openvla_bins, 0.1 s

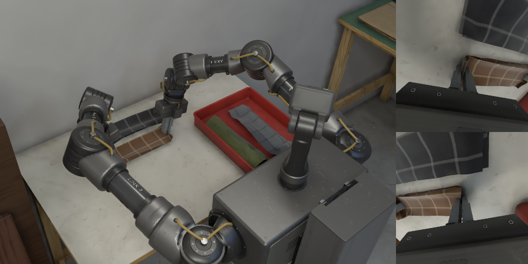R -114 -10 1728, -22 80 56, 76 -22 61, 4. L -290 83 1633, 15 61 78, 78 -55 29, 6. Base. Camera 1212, 3 -72 -69

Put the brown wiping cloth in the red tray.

131 127 130 128 128 128 14 128 128 128 128 128 128 14 128 128 128
